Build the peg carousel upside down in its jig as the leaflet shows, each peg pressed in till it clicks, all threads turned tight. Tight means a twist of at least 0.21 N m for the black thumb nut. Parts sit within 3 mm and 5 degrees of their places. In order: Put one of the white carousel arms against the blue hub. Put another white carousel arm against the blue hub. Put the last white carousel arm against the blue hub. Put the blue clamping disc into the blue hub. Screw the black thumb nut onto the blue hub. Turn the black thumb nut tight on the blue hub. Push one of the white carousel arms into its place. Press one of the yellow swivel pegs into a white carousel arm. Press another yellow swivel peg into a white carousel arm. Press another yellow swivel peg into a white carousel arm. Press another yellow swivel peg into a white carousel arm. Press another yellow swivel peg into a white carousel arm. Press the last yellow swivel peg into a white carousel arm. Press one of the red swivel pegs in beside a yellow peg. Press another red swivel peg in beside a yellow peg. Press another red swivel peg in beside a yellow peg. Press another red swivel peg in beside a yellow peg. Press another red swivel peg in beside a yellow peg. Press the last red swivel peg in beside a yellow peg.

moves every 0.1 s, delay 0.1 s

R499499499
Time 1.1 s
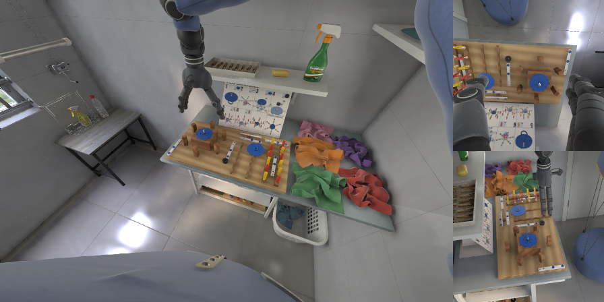C548 R473589389499600500406499535152t500408677i515590678m485590678e564478332 E520548

B500502499
B499508497
B498515494
B496523491
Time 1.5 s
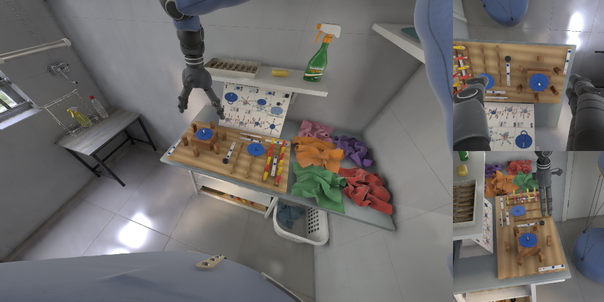C547 R472589389499600500406499535152t500408677i515590678m485590678e564479332 E520548

B495532488
B495539485
B494545482
B493551480
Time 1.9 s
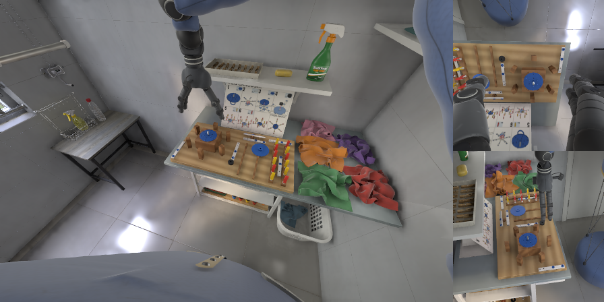C547 R472589389499600500406499535152t500408677i515590678m485590678e565479333 E520548

R500499499 B493557478
B492562476
B492565475
B491568474
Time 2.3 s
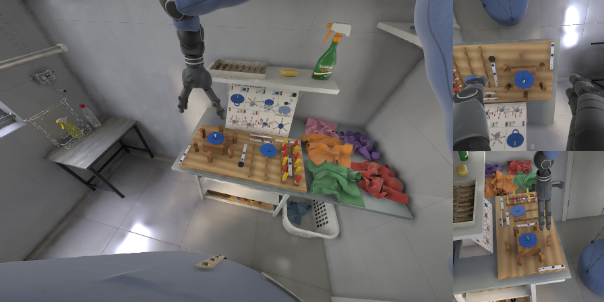C548 R472589389499600500406499535152t500408677i515590678m485590678e566479332 E520548

B491572472
B491574472
B491575471
B491573472
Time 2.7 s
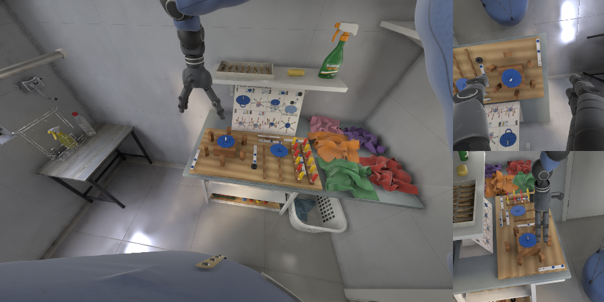C547 R473589389499600500406499535152t500408677i515590678m485590678e567479332 E520548

B491572472
B491568474
B491566474
B492562476
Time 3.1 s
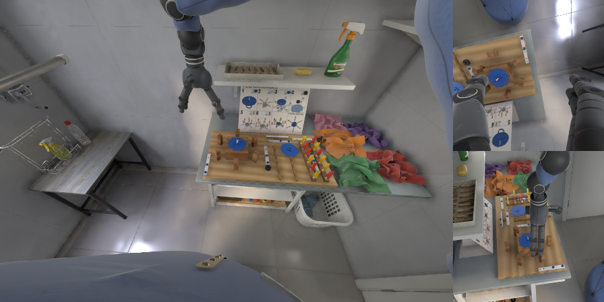C548 R473589389499600500406499535152t500408677i515590678m485590678e567479332 E520548

B493558478
B494552480
B494545483
B495538485
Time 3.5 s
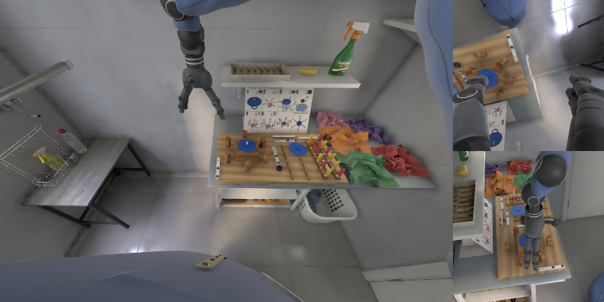C548 R473589389500600500406500535152t500408677i515590678m485590678e567479332 E520548

B496531488
B497524491
B497515494
B499507497
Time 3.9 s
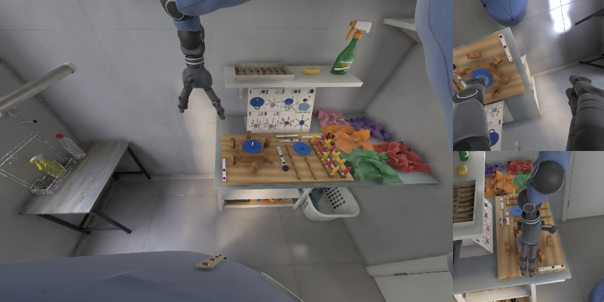C548 R473589389500600500406500535152t500408677i515590678m485590678e565478332 E520548

hold
hold
hold
hold
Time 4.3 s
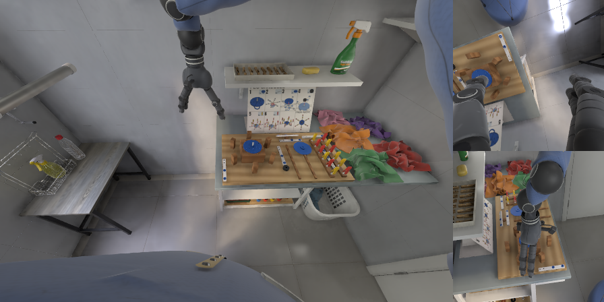C548 R473589389499600500406499535152t500408677i515590678m485590678e564479332 E520548

hold
hold
hold
Re499504499
R500498499e499506498
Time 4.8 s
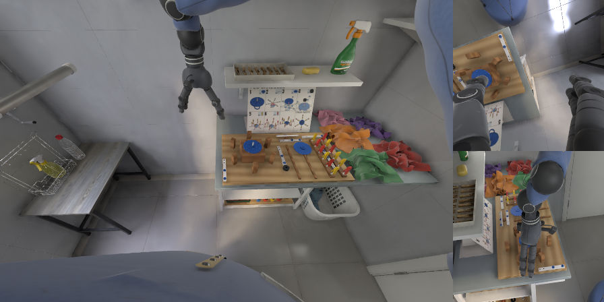C548 R473589389499600500406499535152t500408677i515590678m485590678e564478332 E520548

Re499507497
Re498507496
Re498508496
Re497509496
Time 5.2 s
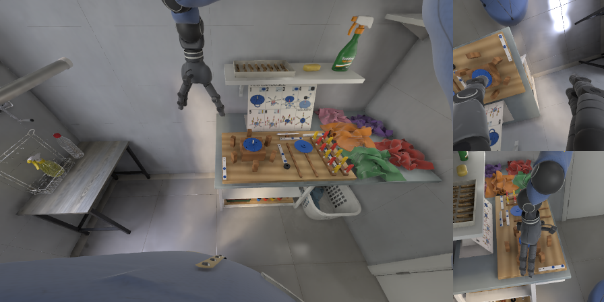C548 R473584389499600500406499535152t500408677i515590678m485590678e564476331 E520548

Re497510495
Re496511494
Re496511493
Re496512493
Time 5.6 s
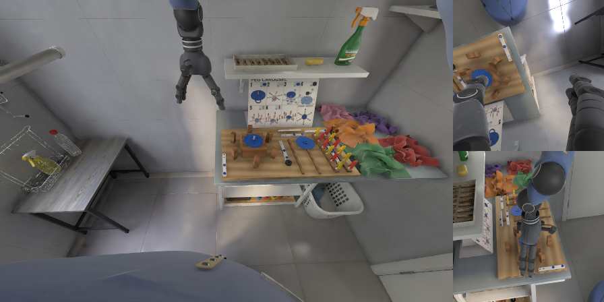C548 R473576389499600500406499535152t500408677i515590678m485590678e563472328 E520548

Re495512493
Re495512493
Re494512494
Re494512494
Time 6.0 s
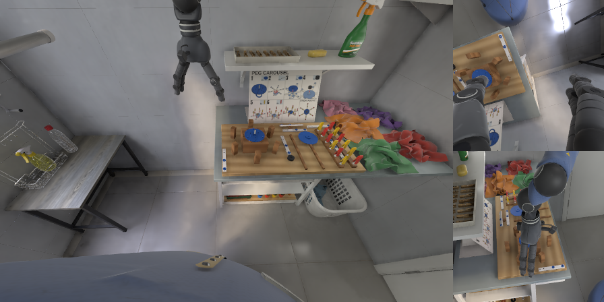C548 R473567389499600500406499535152t500408677i515590678m485590678e562467325 E520548

Re494512493
R499500500e493513493
Re493513492
Re493513492
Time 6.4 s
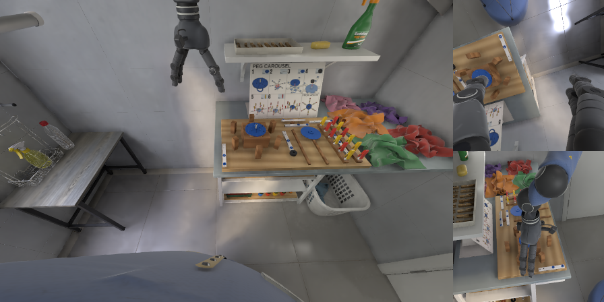C548 R473558389499600500406499535152t500408677i515590678m485590678e560462321 E520548

Re493512493
Re494510495
Re495509496
R500500499e495508497
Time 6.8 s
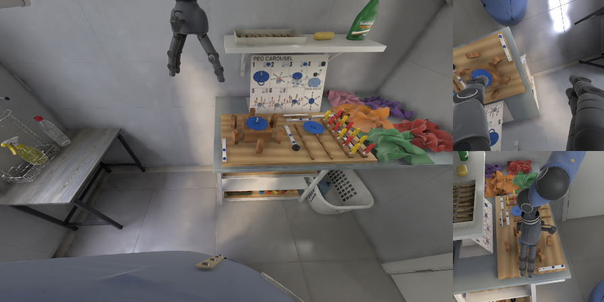C548 R473549389499600500406499535152t500408677i515590678m485590678e558458318 E520548

Re495507497
hold
Re497505500
R499500499
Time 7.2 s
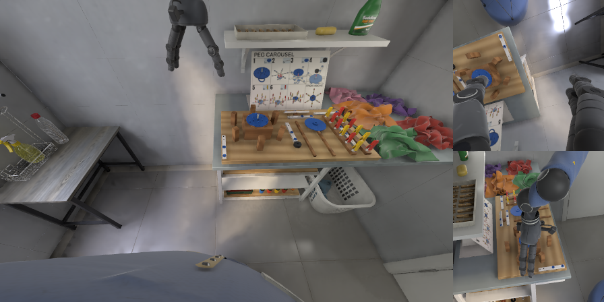C548 R473545389499600500406499535152t500408677i515590678m485590678e557456316 E520548

hold
hold
hold
hold
E490496
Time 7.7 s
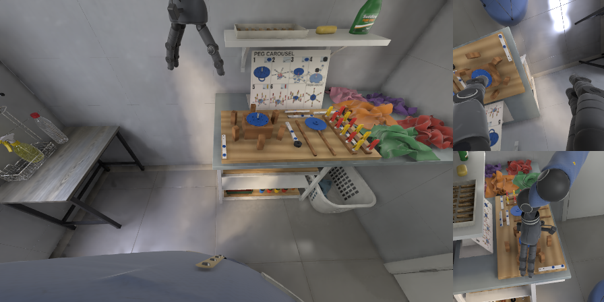C547 R473545389499600500406499535152t500408677i515590678m485590678e557456316 E520548

E465485
E432471
E407461
E399457
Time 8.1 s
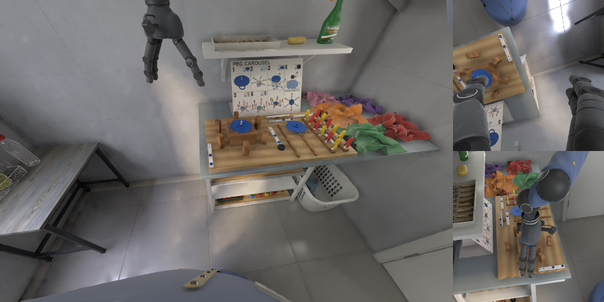C544 R447546382499600500402499519152t500408677i515590678m485590678e542457323 E511544

R500499499 E414464
E445477
hold
hold
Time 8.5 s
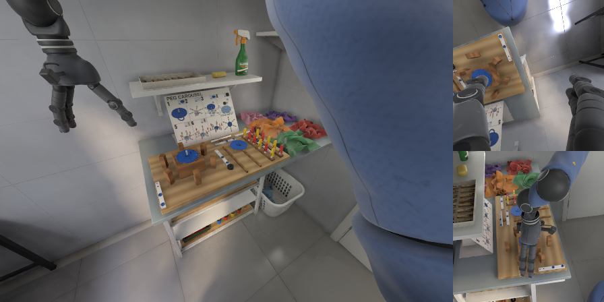C535 R399549355499600500401499485152t500408677i515590678m485590678e508460331 E491535

hold
hold
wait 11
R503501498500499500500t500505500i500495500m500495500e502498500
R508506496500498500500t500512500i500488500m500488500e508495499
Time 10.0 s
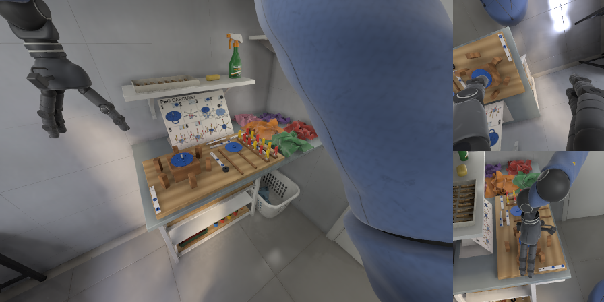C535 R396550353499600500401499483152t500408677i515590678m485590678e506461331 E490535

R514518494500496500500e515491498
R519531492500494500500t500510499i500490499m500490499e519494503
R523541491500492500500t500508499i500489499m500489499e522505516
R526548492500491500500t500507500i500489500m500489500e523515526
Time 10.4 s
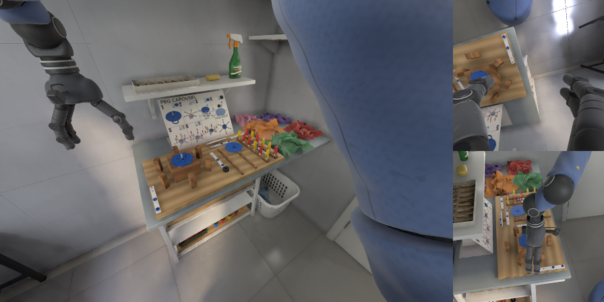C535 R403560351500600500403500476132t500422677i515576678m485576678e511457330 E490535

R526550491500491500500t500506500i500488500m500488500e522519528
R526550490500492500500t500506500i500487500m500487500e520522529
R525549489500492500500t500507500i500488500m500488500e518528531
R525549490500491500500t500508500i500488500m500488500e515528529
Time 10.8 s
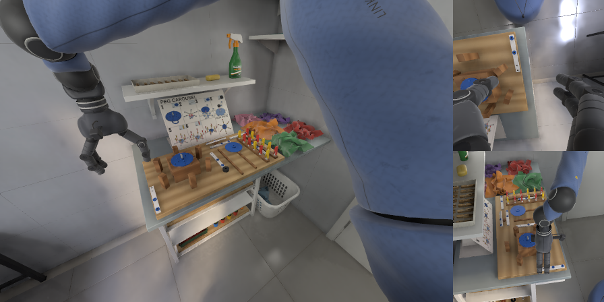C535 R414581347500600500406500465108t500430677i515561678m485561678e520464341 E490535

R524550491500491500500t500508500i500488500m500488500e513526525
R522549491500492500500t500509500i500488497m500488497e509523521
R518543492500494500500t500509500i500488491m500488491e506521517
R516537494500495500500t500510500i500487485m500487485e504519514
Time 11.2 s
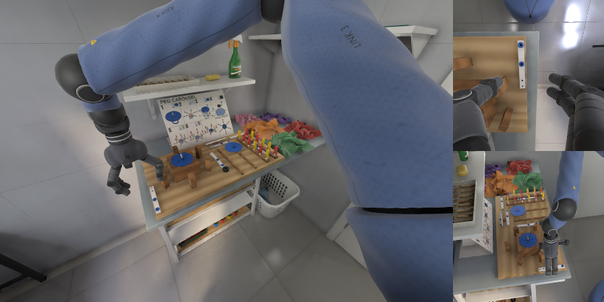C535 R423602344500600500412500453084t500440677i515547677m485547677e525475351 E490535

R513531495500496500500t500510500i500488485m500488485e503517512
R510524496500497500500t500510496i500489490m500489490
R506516496500498500500t500512490i500490496m500490496
R503510497500498500500t500512485i500490499m500490499
